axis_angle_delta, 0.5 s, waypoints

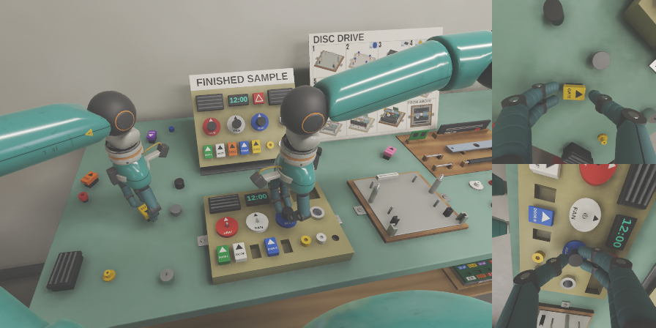R 412 -9 863, 1 -1 -100, 97 26 0, 14, tips 0 -16 145, 12 14 147, -12 16 147. L 501 282 834, 0 0 -100, -84 -55 0, 44, tips 0 31 146, 12 -30 147, -12 -31 146. Base. Camera 69 153 1319, 73 -16 -67, -20 -98 1

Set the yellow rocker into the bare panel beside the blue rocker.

right position: 0.0 0.0 -0.2; rotation: 0.97 0.10 -0.21 0.5; gripper: 2.3; thumb: 0.0 -0.4 0.0; index: 0.0 0.4 0.0; middle: 0.0 0.4 0.0
left position: 0.0 0.0 -0.6; rotation: -0.52 -0.85 0.12 0.1; gripper: 1.6; thumb: 0.0 -1.0 0.0; index: 0.0 1.0 0.0; middle: 0.0 0.9 0.0
base: 0.0 0.0 0.0
